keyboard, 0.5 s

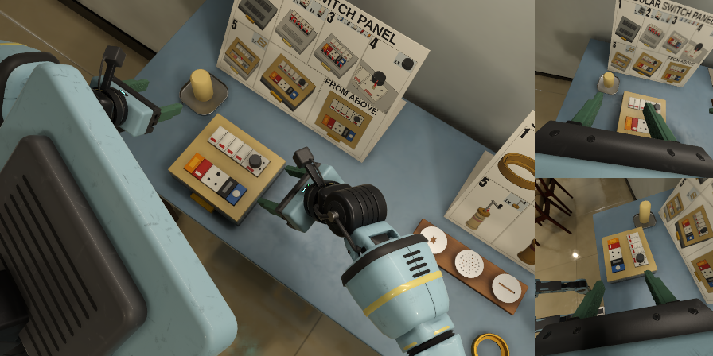R 14 886 300, -53 74 42, 63 1 78, 70. L -201 816 447, 42 73 54, 80 -1 -60, 70. Base. Camera 1082, -1 94 34, 100 1 0

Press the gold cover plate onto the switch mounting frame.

esc
